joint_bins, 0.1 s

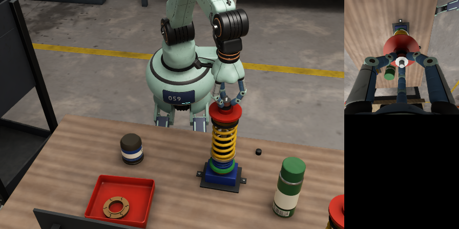R joints -22 18 70 -4 82 -115, 488 185 363, -1 0 -100, -74 68 1, 26, tips 0 -20 148, 18 10 148, -18 11 148. Torso joints 166. Base. Camera 1410 129 1097, -75 -9 -65, -8 100 -4

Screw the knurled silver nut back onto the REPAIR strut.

129 128 129 129 127 169 15 128 133 126 122 125 124 134 125 124 128 128 128 128
